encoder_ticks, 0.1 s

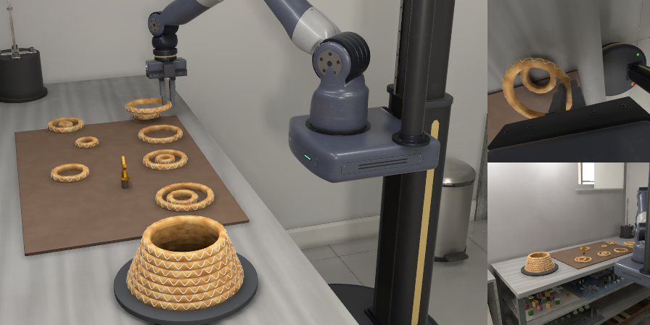R joints 52 58 64 4 63 35, 407 -420 57, 0 10 -99, -100 -1 -1, 13. Torso joints 527. Base. Camera 808 1578 725, -28 -88 -39, -95 30 0
2639,2703,2779,2096,2761,2450,13,527,0,0,2048

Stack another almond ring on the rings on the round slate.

2592,2631,2880,2101,2731,2476,0,526,0,0,2048
